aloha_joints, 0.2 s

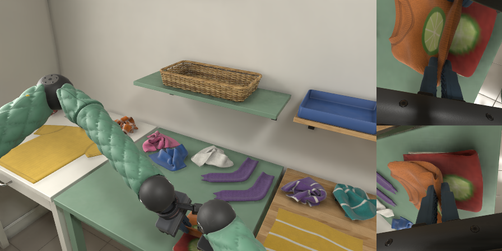R joints 105 82 -99 139 -102 69 149, 586 -350 902, 44 17 -88, -90 5 -44, 8. L joints 110 5 -102 115 74 -73 25, 587 -256 900, 44 -17 -88, -90 -4 -44, 8. Torso joints 497. Base. Camera 61 -545 1558, 77 43 -46, 50 -87 3
[1.918, 0.093, -1.775, 2.012, 1.297, -1.271, 0.429, 0.07, 1.831, 1.435, -1.734, 2.418, -1.785, 1.211, 2.607, 0.07, 0.497, 0.000, 0.000, 0.000]

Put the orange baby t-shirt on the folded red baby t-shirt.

[1.914, 0.080, -1.788, 2.034, 1.260, -1.281, 0.470, 0.06, 1.811, 1.459, -1.741, 2.445, -1.825, 1.189, 2.617, 0.06, 0.497, 0.000, 0.000, 0.000]
